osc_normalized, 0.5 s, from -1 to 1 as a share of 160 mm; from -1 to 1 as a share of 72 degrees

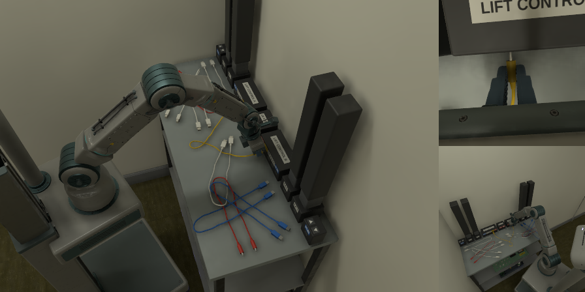R 630 -168 39, 26 -9 -96, -31 -95 0, 11. Base. Camera -1 -788 1168, 37 50 -78, 81 -59 0

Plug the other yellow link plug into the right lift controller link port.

[0.034, -0.015, 0.005, 0.000, 0.000, 0.000, 1.00, 0.000, 0.000, 0.000]
